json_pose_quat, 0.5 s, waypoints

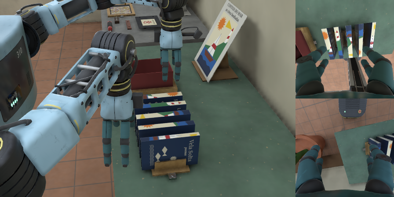R 392 -125 283, 0 0 -100, 0 100 0, 112, tips 19 -66 131, 19 66 131, -19 66 131, -19 -66 131. L 501 222 281, -1 0 -100, 8 -100 0, 84, tips 19 49 131, 19 -51 131, -19 -51 131, -19 51 131. Base. Camera 496 -691 764, -6 84 -55, 100 6 -2
{"right": {"position": [0.392, -0.125, 0.283], "rotation": [0.001, 0.000, -1.000, 0.000], "gripper": 0.112, "thumb": [0.019, -0.066, 0.131], "index": [0.019, 0.066, 0.131], "middle": [-0.019, 0.066, 0.131], "ring": [-0.019, -0.066, 0.131]}, "left": {"position": [0.501, 0.222, 0.281], "rotation": [0.001, -0.999, -0.040, 0.003], "gripper": 0.084, "thumb": [0.019, 0.049, 0.131], "index": [0.019, -0.051, 0.131], "middle": [-0.019, -0.051, 0.131], "ring": [-0.019, 0.051, 0.131]}, "base": [0.000, 0.000, 0.000]}

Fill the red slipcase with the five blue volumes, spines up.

{"right": {"position": [0.392, -0.126, 0.282]}, "left": {"position": [0.508, 0.142, 0.275], "rotation": [0.000, -0.995, -0.102, -0.002], "gripper": 0.044, "thumb": [0.019, 0.027, 0.131], "index": [0.019, -0.030, 0.131], "middle": [-0.019, -0.030, 0.131], "ring": [-0.019, 0.030, 0.131]}}
